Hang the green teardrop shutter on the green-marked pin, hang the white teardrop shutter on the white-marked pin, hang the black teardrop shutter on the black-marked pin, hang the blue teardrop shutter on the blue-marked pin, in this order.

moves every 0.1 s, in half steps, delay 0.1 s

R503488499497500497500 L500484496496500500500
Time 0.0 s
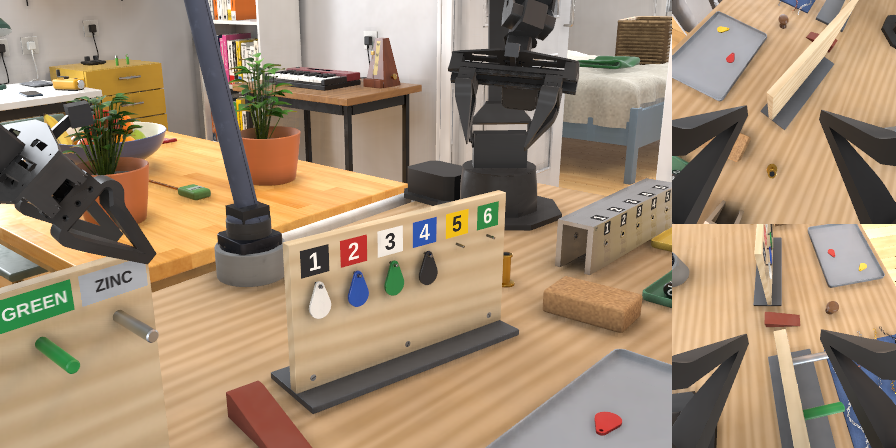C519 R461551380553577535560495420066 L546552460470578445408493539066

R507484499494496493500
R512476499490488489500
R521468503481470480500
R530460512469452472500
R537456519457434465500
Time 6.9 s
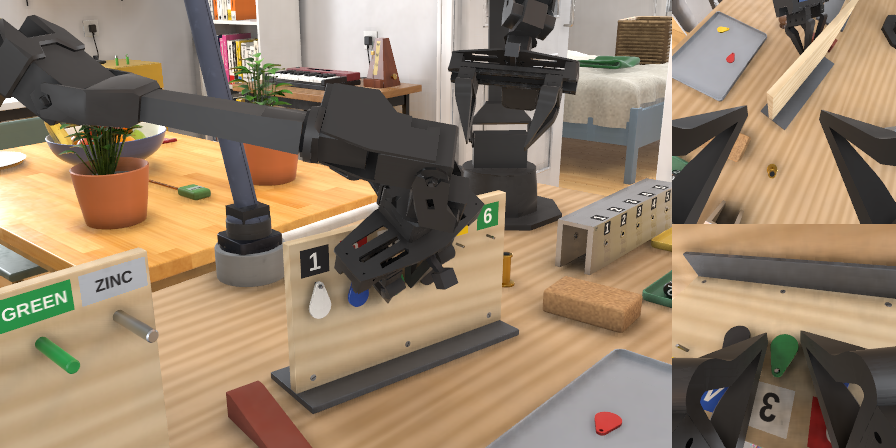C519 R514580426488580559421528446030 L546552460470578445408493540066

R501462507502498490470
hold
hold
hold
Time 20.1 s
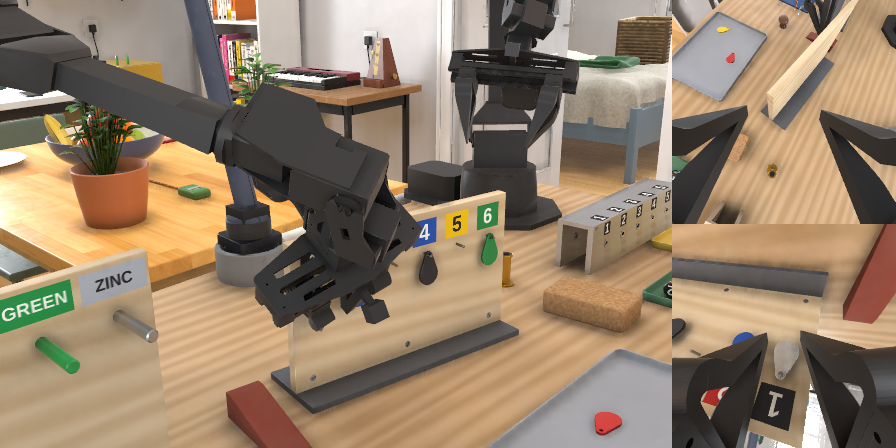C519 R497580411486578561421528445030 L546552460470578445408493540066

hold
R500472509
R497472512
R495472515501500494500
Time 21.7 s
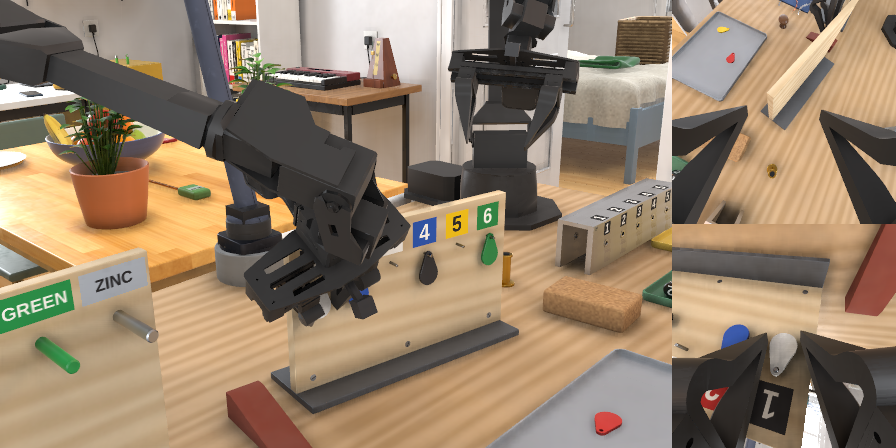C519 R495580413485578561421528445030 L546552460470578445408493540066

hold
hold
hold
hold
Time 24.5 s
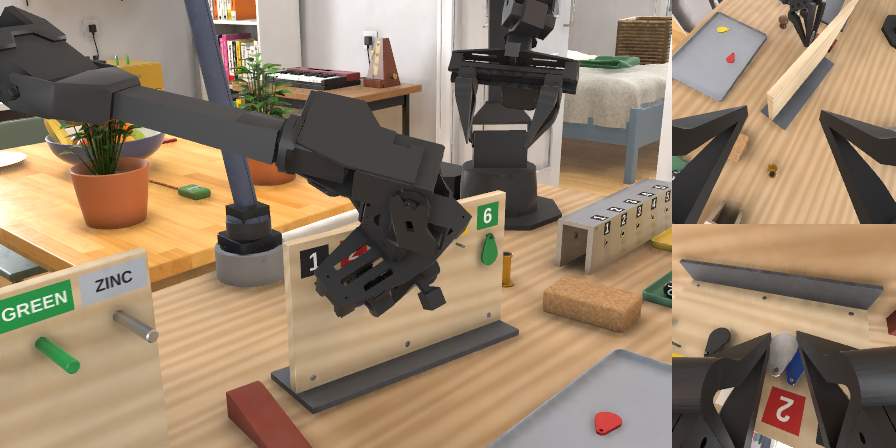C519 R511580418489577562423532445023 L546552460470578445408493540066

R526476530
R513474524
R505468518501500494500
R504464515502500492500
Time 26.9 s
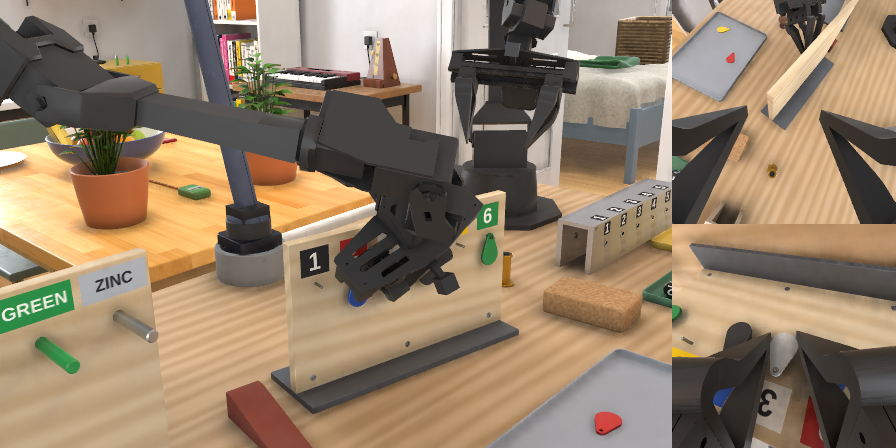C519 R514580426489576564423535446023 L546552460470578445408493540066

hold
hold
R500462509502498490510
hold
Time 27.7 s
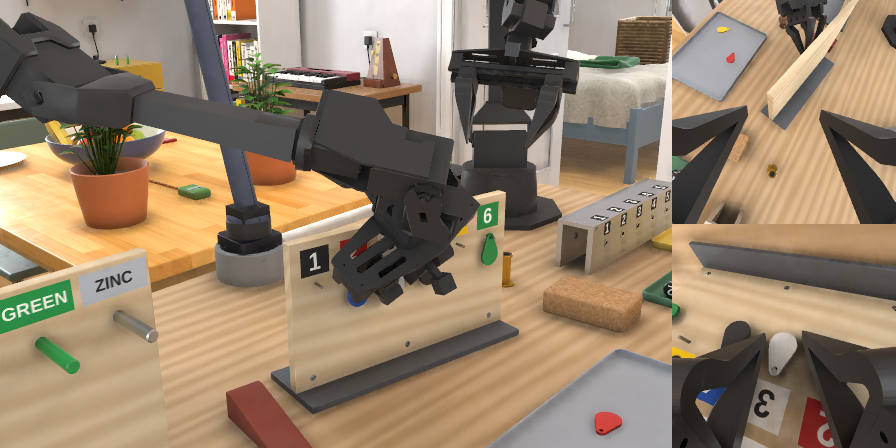C519 R514580426490576564423536446033 L546552460470578445408493540066

R511480490500500496500
R516482483
R523484480500502496497
R537482477501504494500
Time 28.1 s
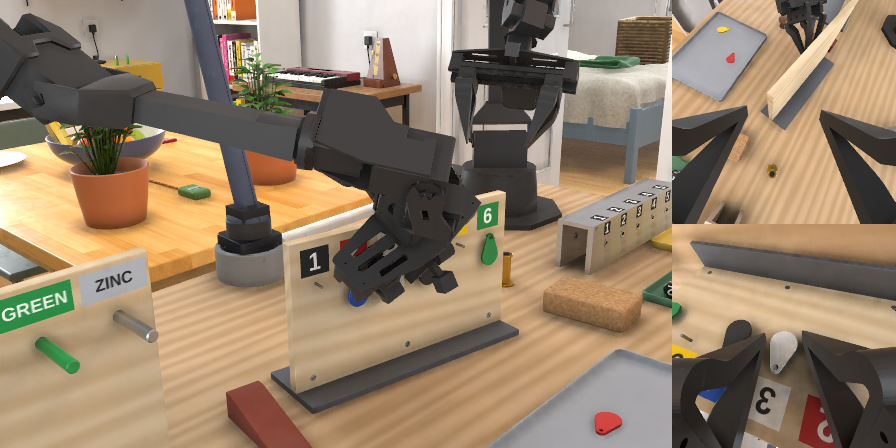C519 R514579426490576564424536446033 L546552460470578445408493540066

R550478483504504491500
R559476501507502485500
R561474521508500482500
R551472532508500482500
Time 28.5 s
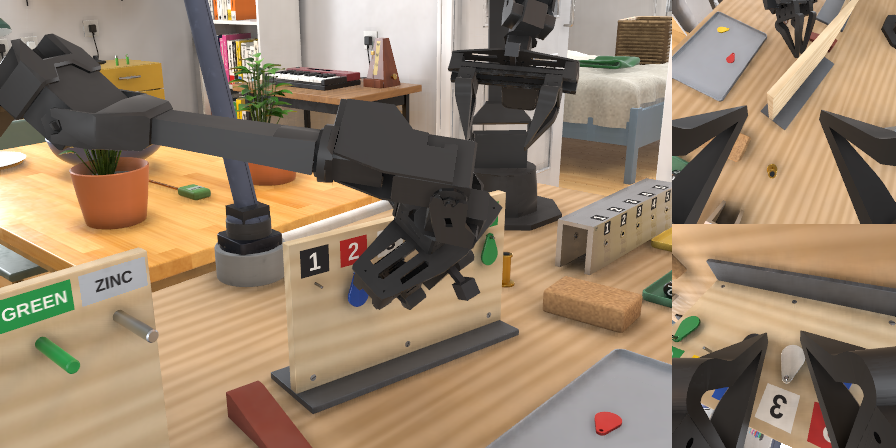C519 R519580423492575565424538447030 L546552460470578445408493540066

R536470541508500484500
R519462540
R505454531503498488500
R502454521
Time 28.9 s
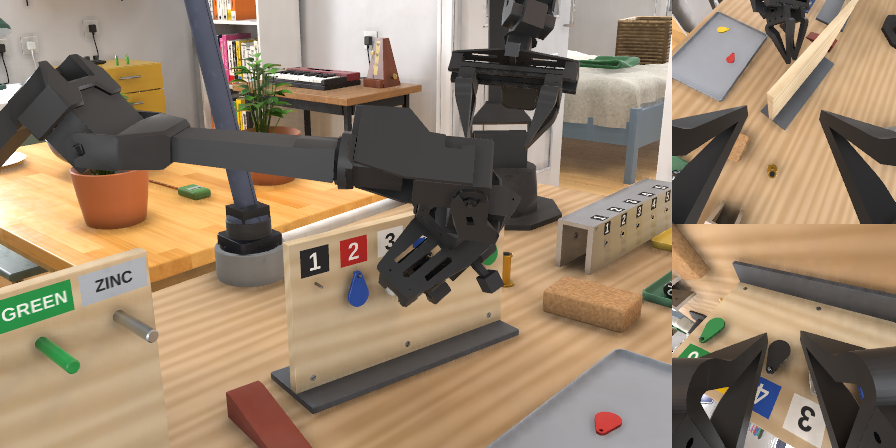C519 R525579427496573568426544449030 L546552460470578445408493540066

R498456514
R499454513
hold
R501456512
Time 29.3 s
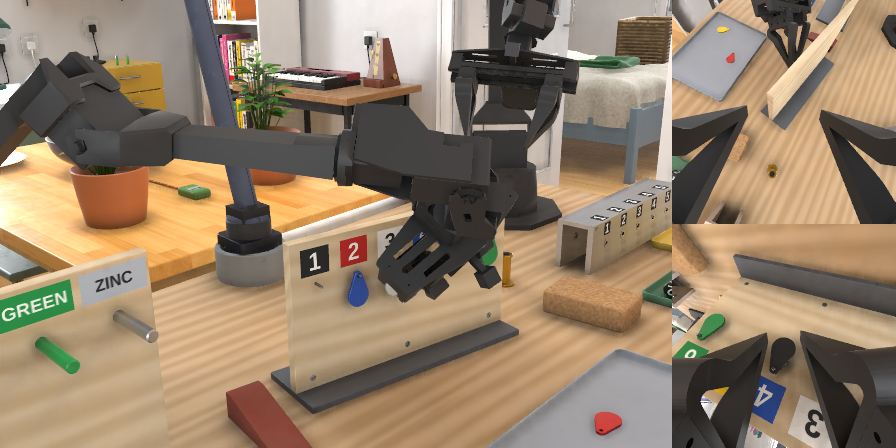C519 R525579429496573568426544449030 L546552460470578445408493540066

R502456510
hold
hold
R499456511503500488500
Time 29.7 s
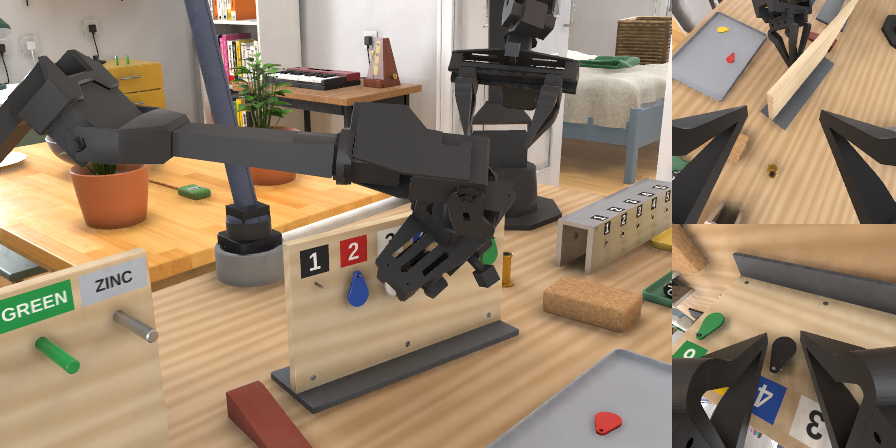C519 R525579430496573568426544449030 L546552460470578445408493540066

R495458515
R494458517
R496458518
R497456516
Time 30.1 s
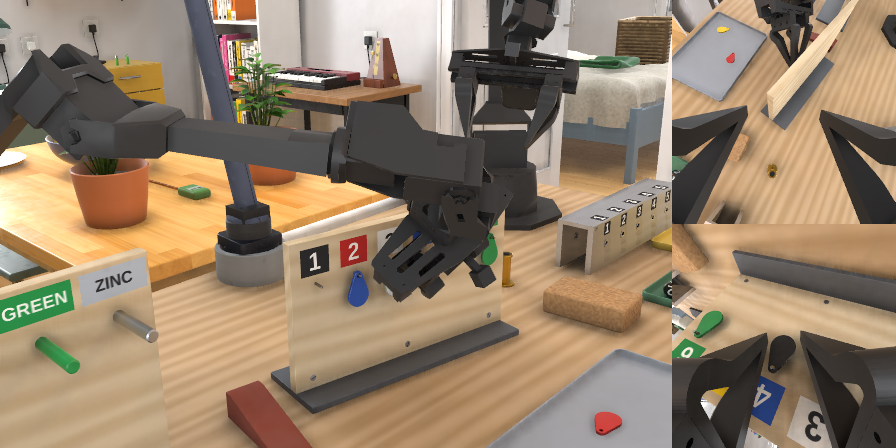C519 R524579431497573569426545449030 L546552460470578445408493540066

R498456514
R499456513
R501456512
hold
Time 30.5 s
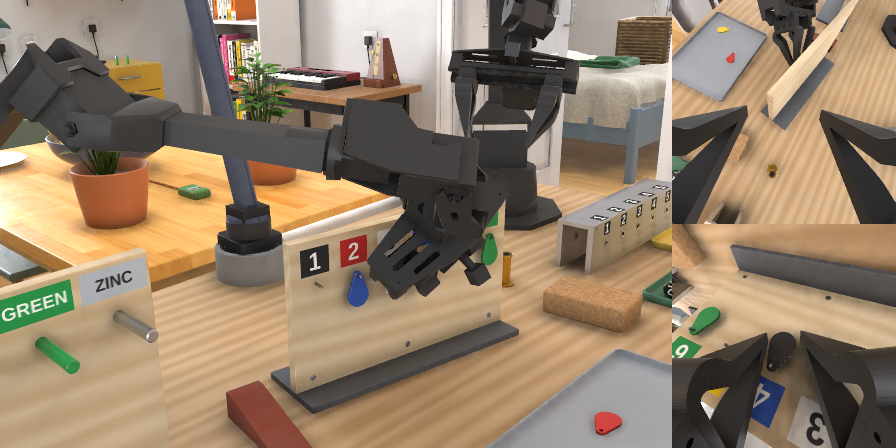C519 R523579432497573569426545449030 L546552460470578445408493540066

hold
hold
hold
R507466508500500491500
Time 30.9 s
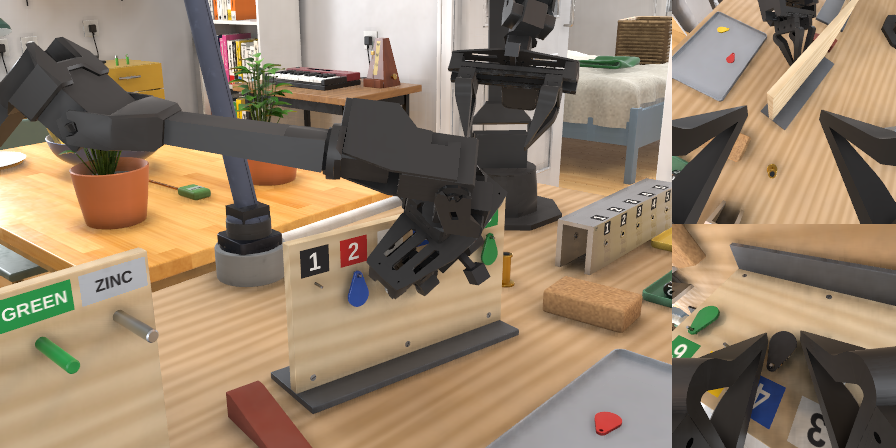C519 R523579432497573569426545449030 L546552460470578445408493540066

R511476509498500495496
R513480510
R515480511
R514484509
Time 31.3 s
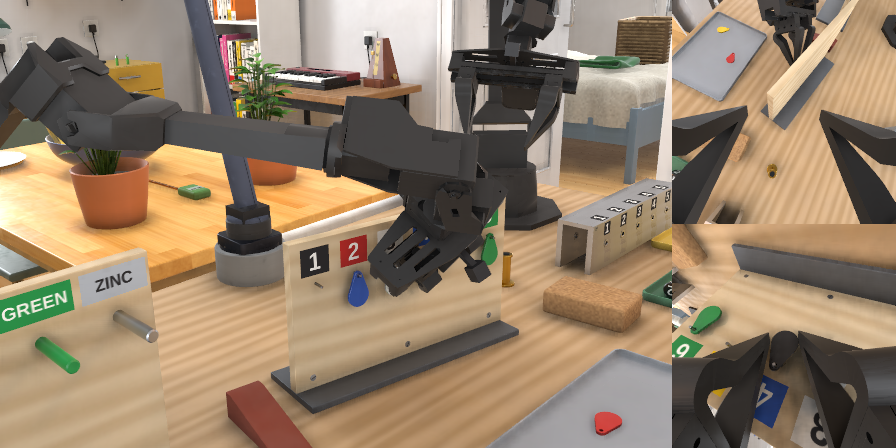C519 R524579433497573568426545449026 L546552460470578445408493540066

hold
R511480505501500494500
R508478506501500494474
hold
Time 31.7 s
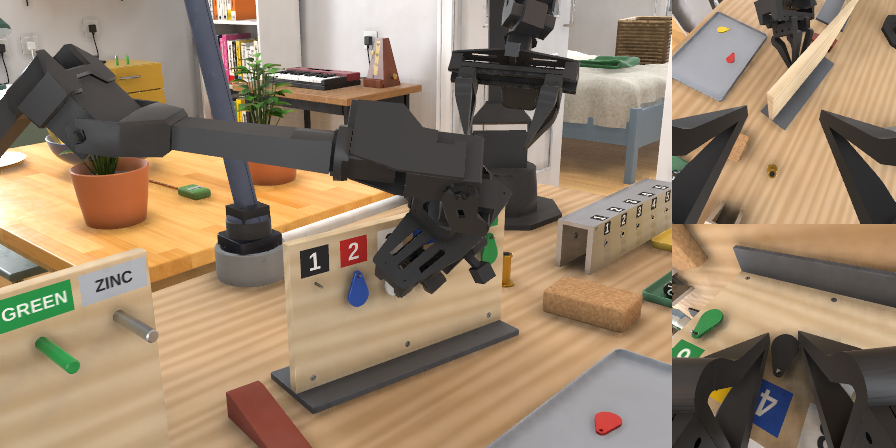C519 R524580433497573568426544449026 L546552460470578445408493540066

hold
hold
hold
hold
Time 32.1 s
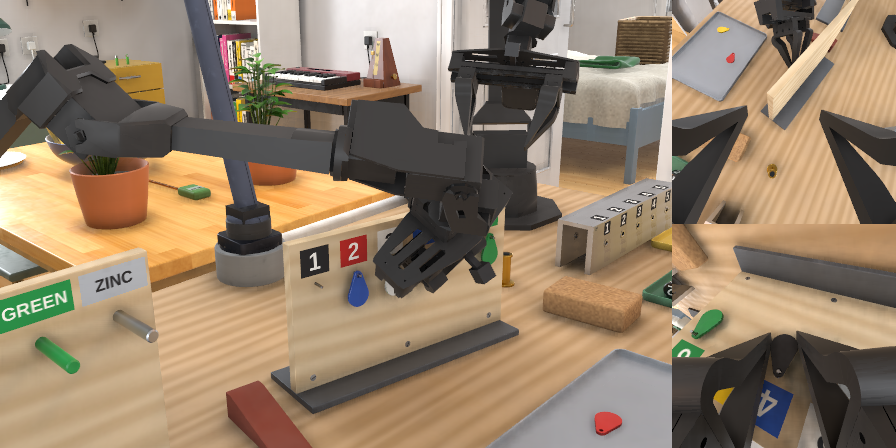C519 R524580433497573568426544449023 L546552460470578445408493540066

R506466501502500492500
R505458498501502487500
R506456496502502486500
R508454493
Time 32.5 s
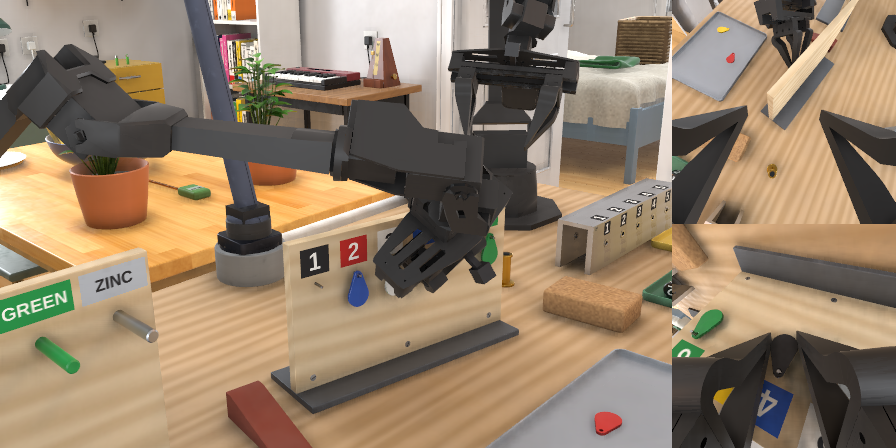C519 R525580433497573568426544449023 L546552460470578445408493540066

R510454492502502486500
R512454488502502486500
R512454488501502483500
R512454488501502483500
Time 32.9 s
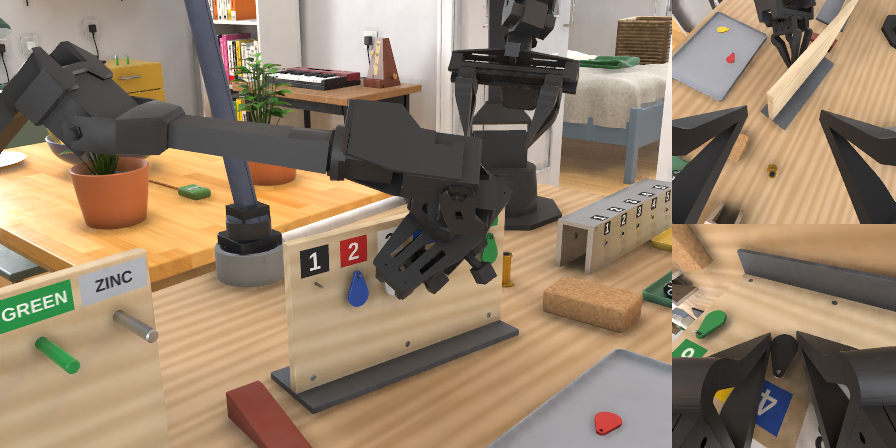C519 R525580432499573568427546450023 L546552460470578445408493540066

R514454489501502483500
R514454489501502483500
hold
R510454493502502486500
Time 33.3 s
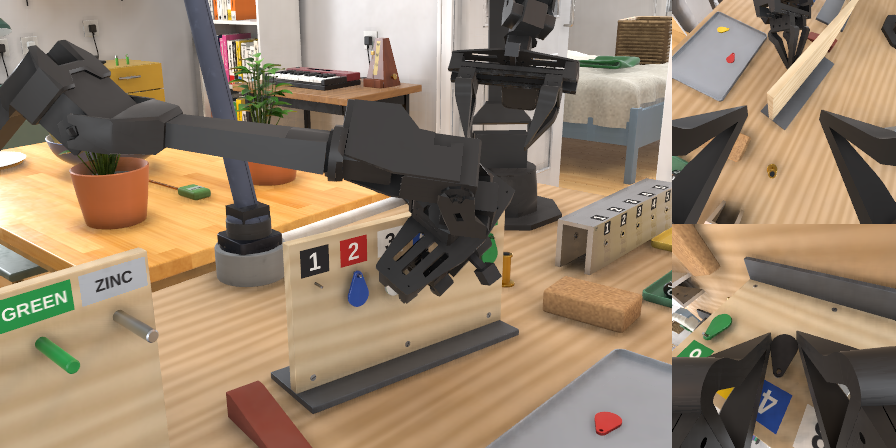C519 R526579431503573568429549450023 L546552460470578445408493540066

R506454496
hold
R504454495
R501454489500500491500
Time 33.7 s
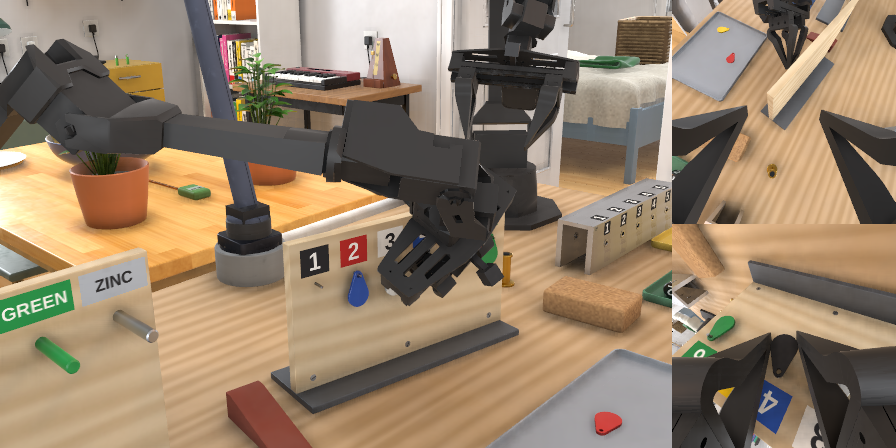C519 R527579430504573568429551451023 L546552460470578445408493540066

R496456480
R480458467499500493500
R464462455498500495500
R443464443499500497500
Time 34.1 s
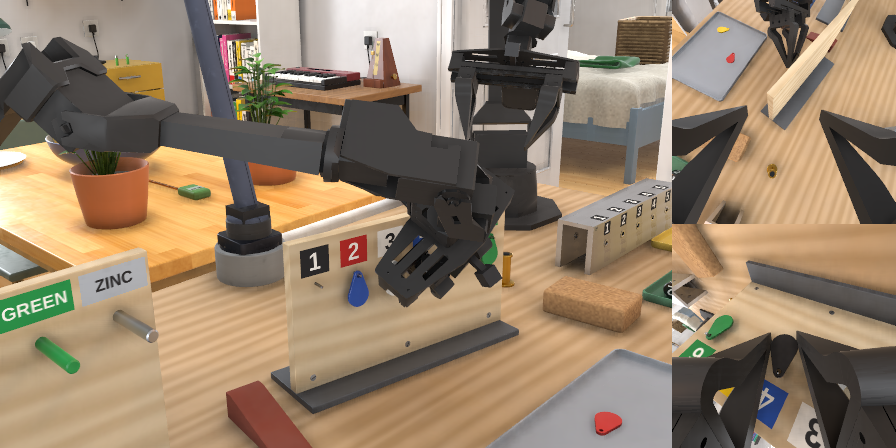C519 R526579429504573568429550450023 L546552460470578445408493540066

R425466437498500499500
R416468435498498499500
R415470437498498499500
R422472444498498499500
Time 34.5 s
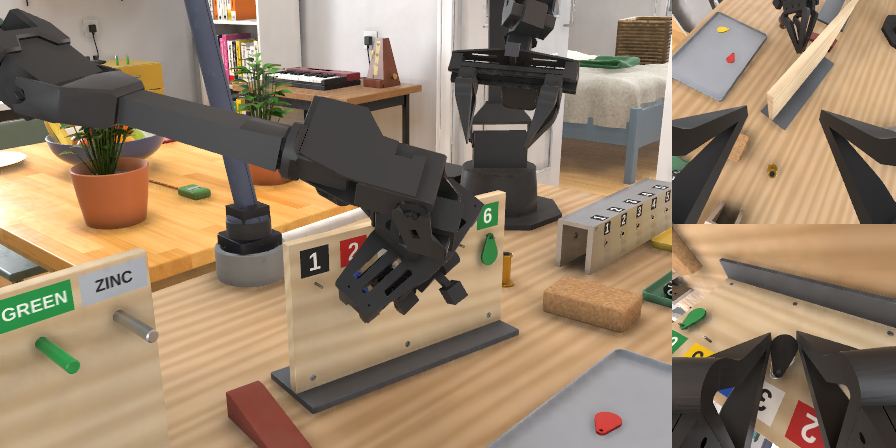C519 R515580420501573568428548449023 L546552460470578445408493540066

R431474453500498500500
R442474462
R453472472499500497500
R468470483
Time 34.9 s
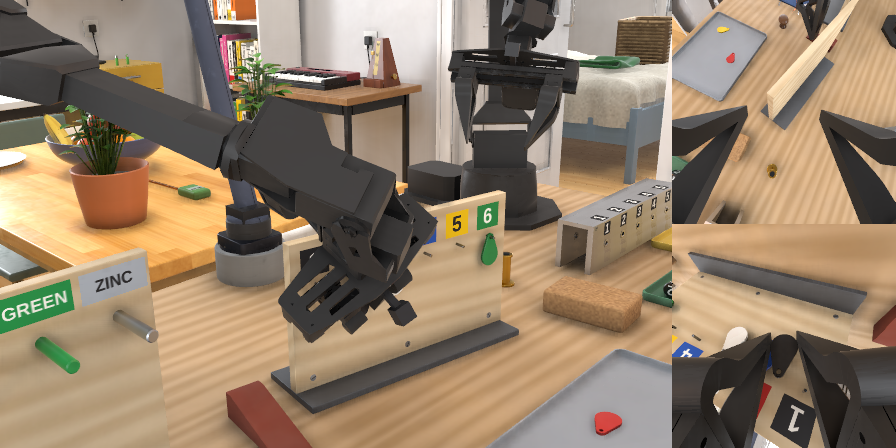C519 R503580412497573568427545449023 L546552460470578445408493540066

R478470494
R489470506499498493500
R493470510
R497468512
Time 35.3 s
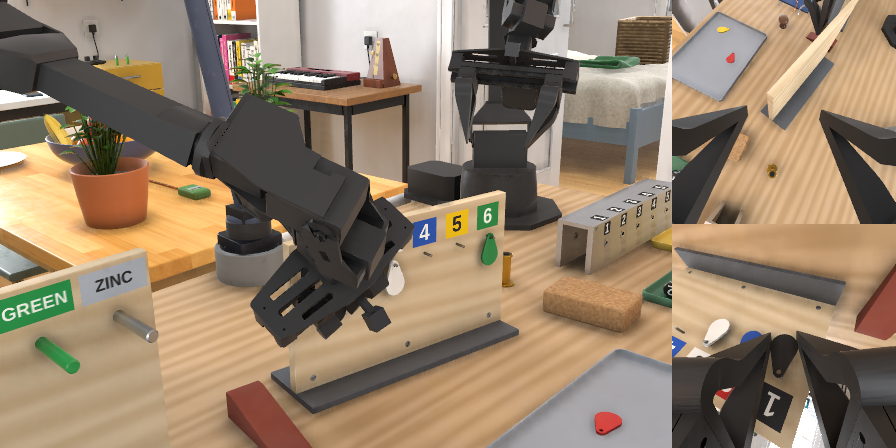C519 R499580411497573568426544449023 L546552460470578445408493540066

hold
hold
hold
hold
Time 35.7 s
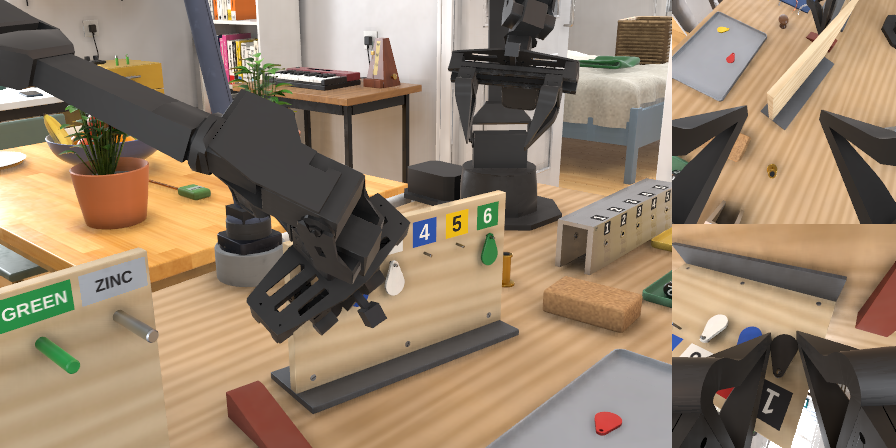C519 R498579411496573568427544449023 L546552460470578445408493540066

R501472507502498490500
R500472509
R499472513503498488500
R499472513503500488500
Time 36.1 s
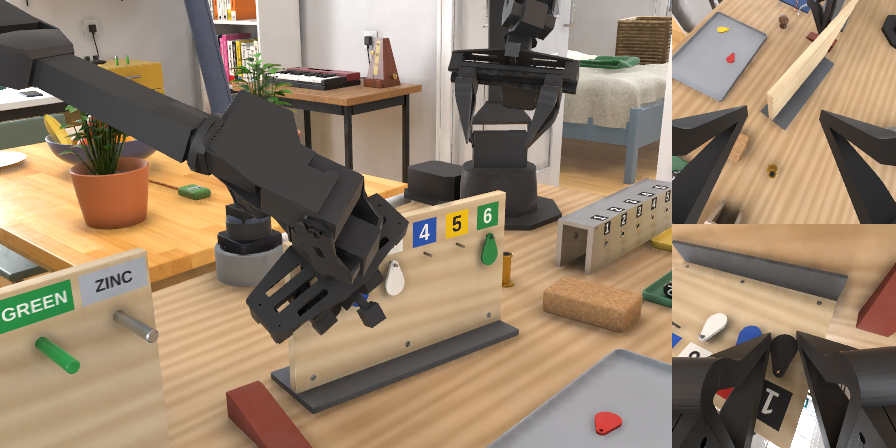C519 R498579412496573569427545448023 L546552460470578445408493540066

R499472513503500488500
hold
R500472509502500490500
R501472507502498490500
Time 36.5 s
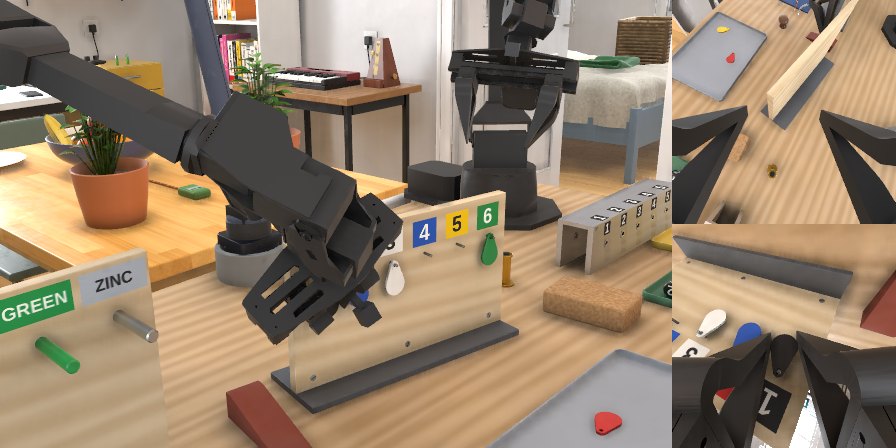C519 R497579413498572570428547450023 L546552460470578445408493540066

hold
hold
R501472507
R498472510499500493500
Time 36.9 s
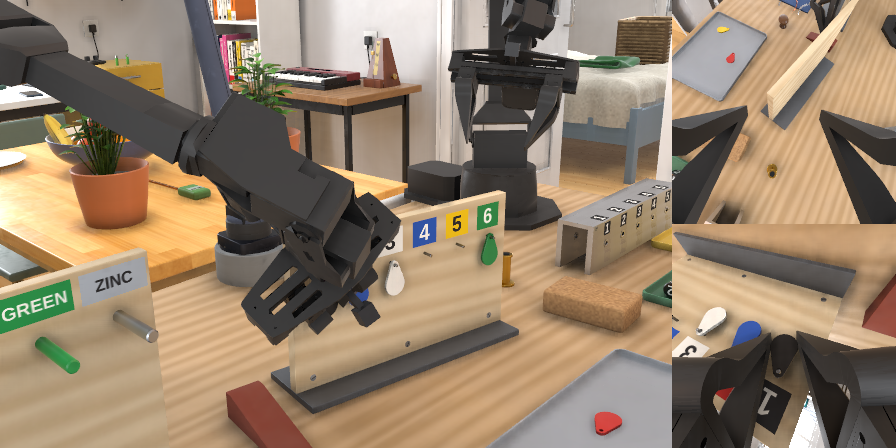C519 R497579413498571570428548450023 L546552460470578445408493540066

R497472512
R497474512
R498474510
hold
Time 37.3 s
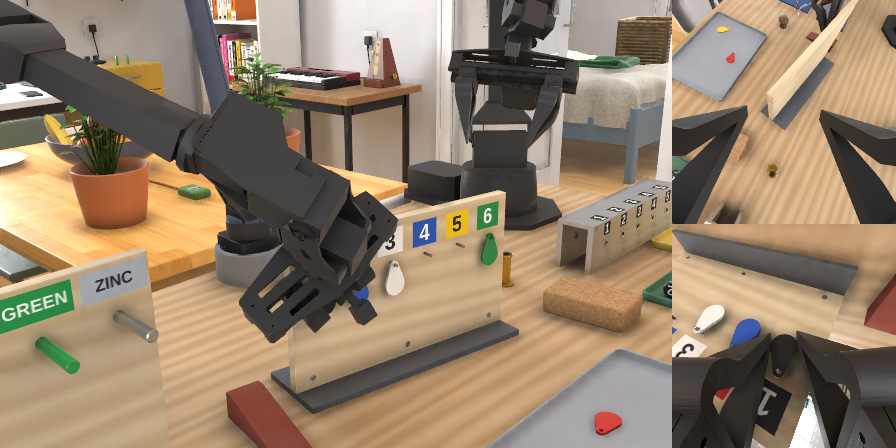C519 R496579414499571570428548450023 L546552460470578445408493540066

R501474507
hold
hold
R501474507501498494510
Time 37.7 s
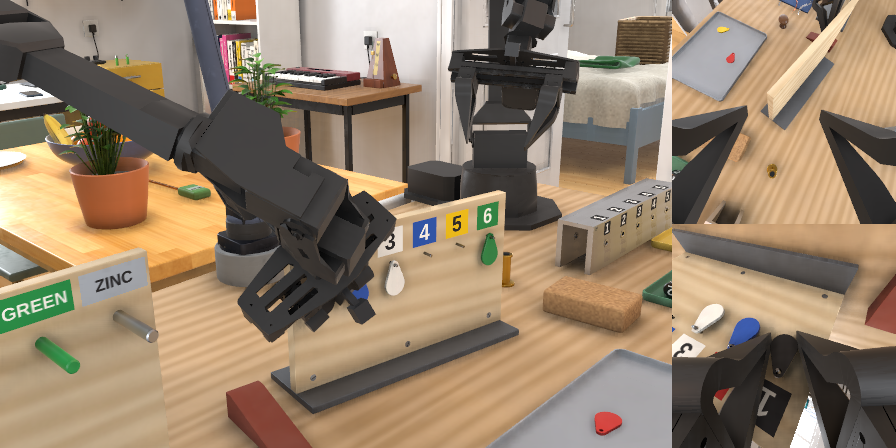C519 R496579415499571570428548450023 L546552460470578445408493540066

R501474507501498494507
hold
hold
R498472504
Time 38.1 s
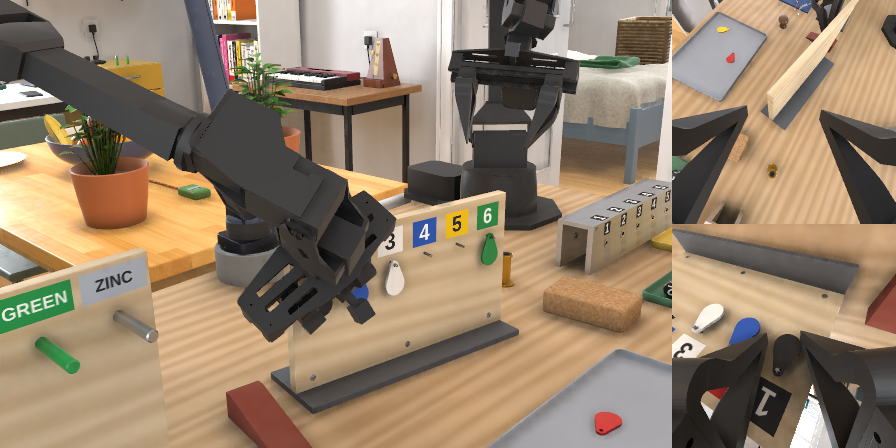C519 R496579415499571570428548450030 L546552460470578445408493540066

R496472500
R493470497499500493500
R490470493499500493503
R493474490
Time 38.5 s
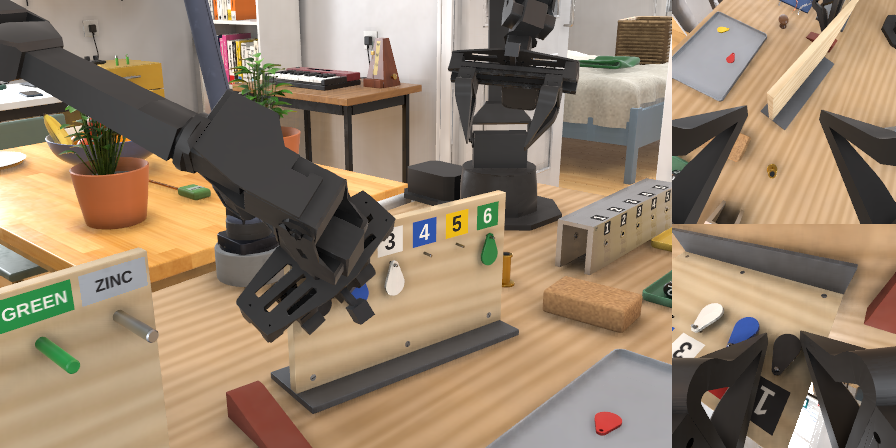C519 R496579414499571570428548450030 L546552460470578445408493540066

R502484490500498496500
R510488487500500496500
R517488482
R529488480498500499497
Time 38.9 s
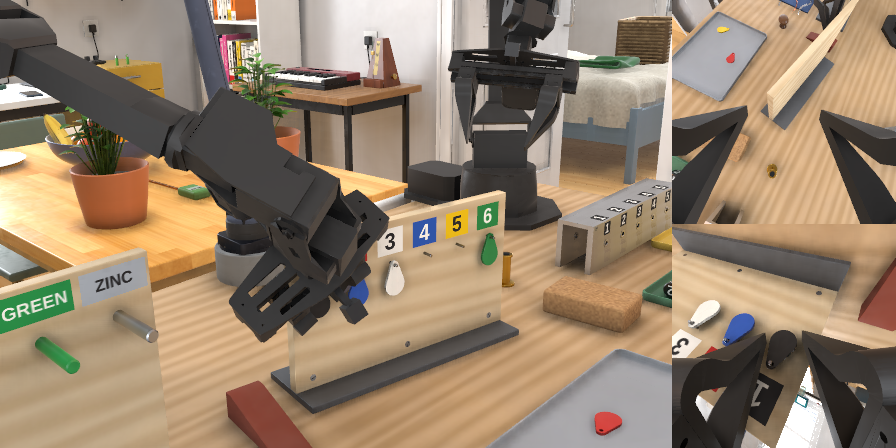C519 R495579413499571570428548450032 L546552460470578445408493540066

R541486482495500502500
R550484492492500507500
R553484505488500512500
R551484519485498513500
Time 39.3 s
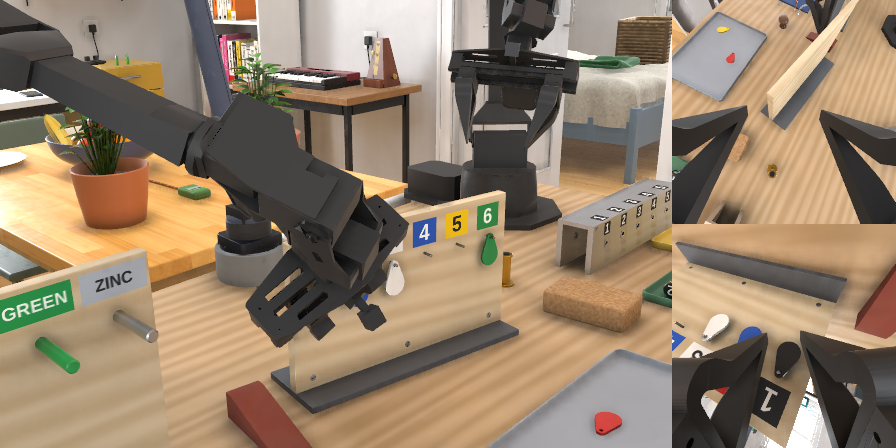C519 R499579410497572569427545449029 L546552460470578445408493540066

R545484527484498515500
R535484529486498511500
R528486526490498508500
R520480523491500505500
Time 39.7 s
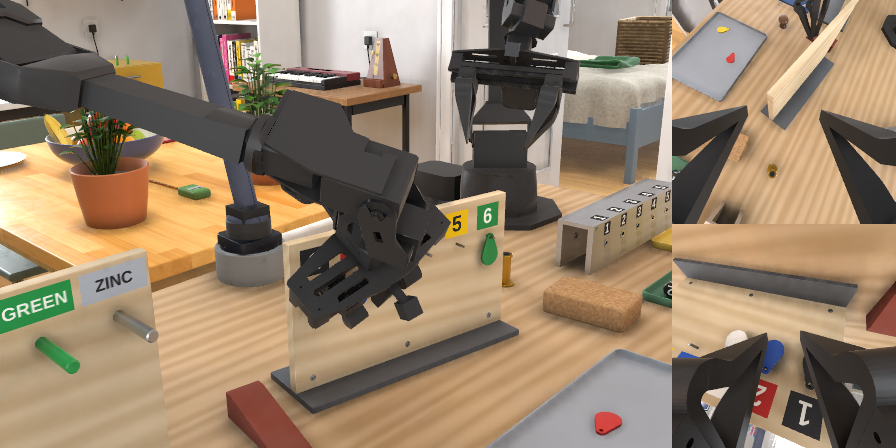C519 R505579413489577563422533446029 L546552460470578445408493540066

R511472520
R502468519497500497500
R500470515
R499470511
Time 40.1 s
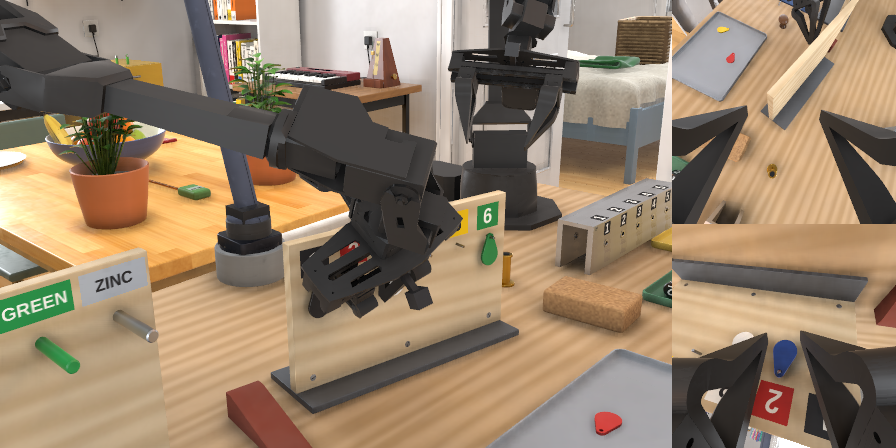C519 R507579416485578561421528445029 L546552460470578445408493540066

R498468510
hold
R501466507500500491500
hold
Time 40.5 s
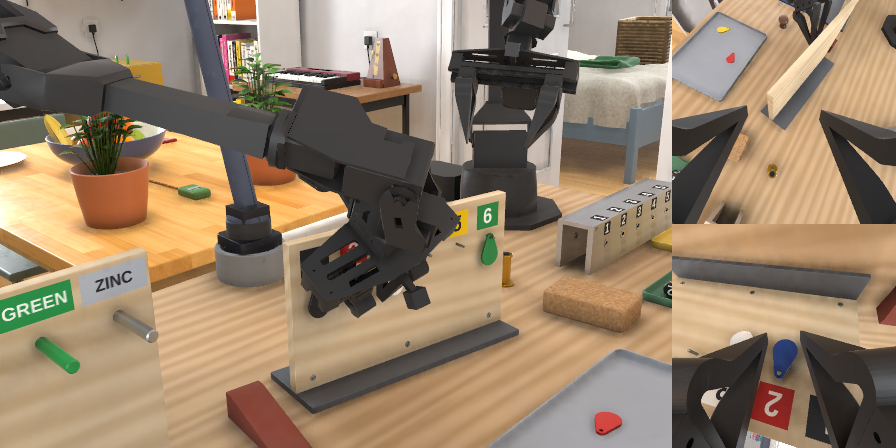C519 R506580417485578561421528445029 L546552460470578445408493540066

hold
R499466511
R496466514
R492466516
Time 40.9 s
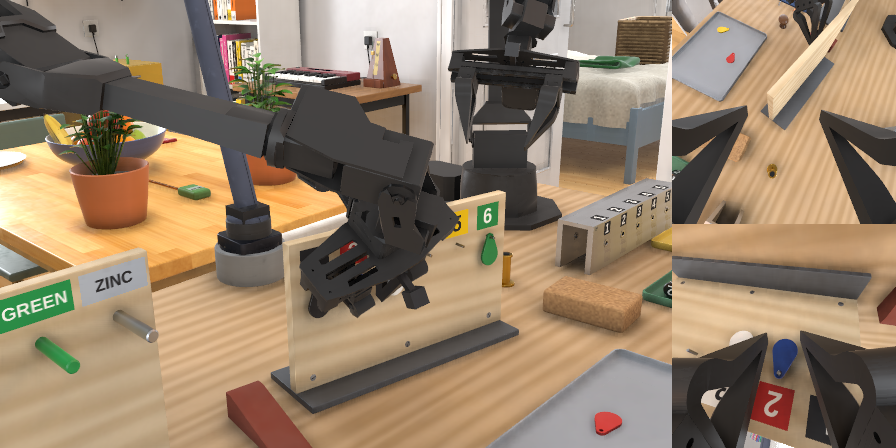C519 R506580417485578561421528445029 L546552460470578445408493540066

R492468516
R495468515
R496468514
R499468511
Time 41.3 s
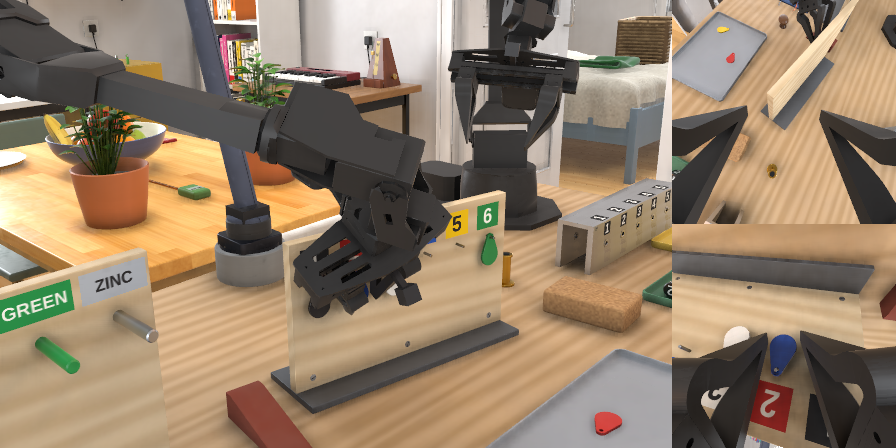C519 R504580419485578560421527445029 L546552460470578445408493540066

R502468510
R503468508
hold
hold
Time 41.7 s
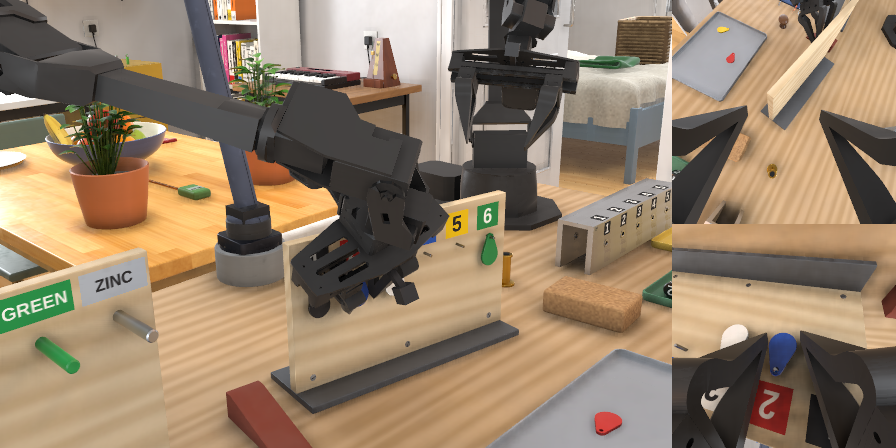C519 R504580420486578560421527445029 L546552460470578445408493540066

R503468508502498492470
hold
hold
hold
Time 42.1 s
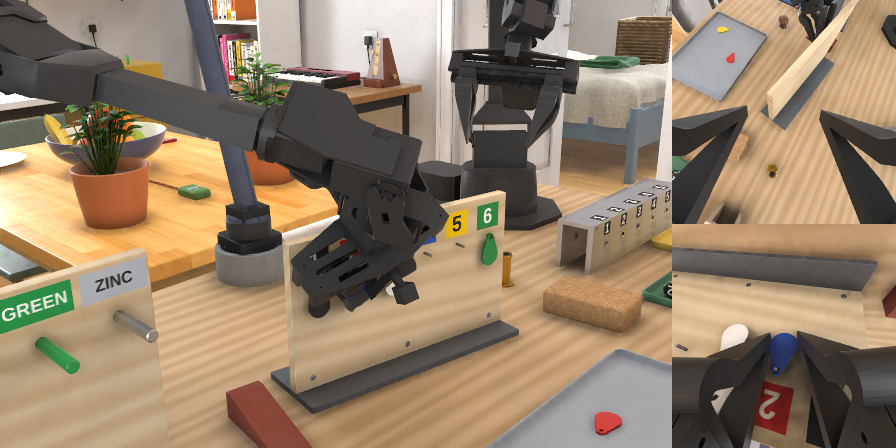C519 R504580420486578561421528446023 L546552460470578445408493540066

R502468505
hold
hold
R504468502501500489500
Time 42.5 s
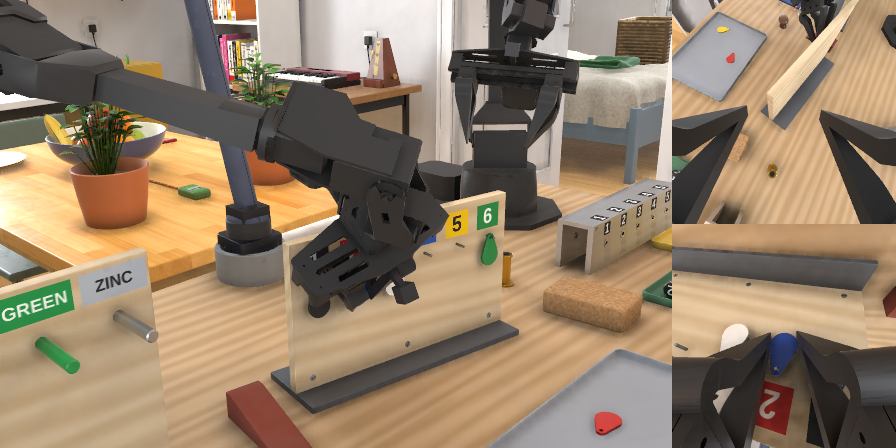C519 R504580420485578561421528445023 L546552460470578445408493540066

R506468496
R507468494
R508466493501502487500
R511466490502502486500
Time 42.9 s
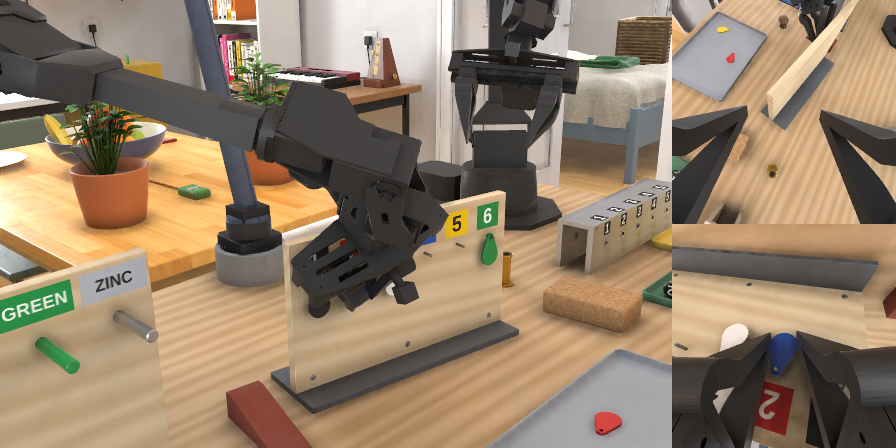C519 R504580420486578561421528445023 L546552460470578445408493540066

R513466491502502486500
R513466491502502486500
R513466491502502486500
R513466491502502486500
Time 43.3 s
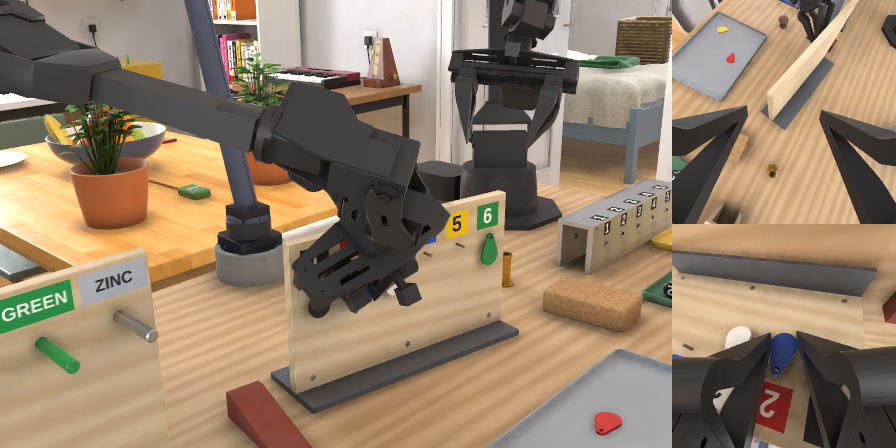C519 R505580419488578561422531446023 L546552460470578445408493540066

R514464489501500483500
R513466491
hold
R508464497501502489500
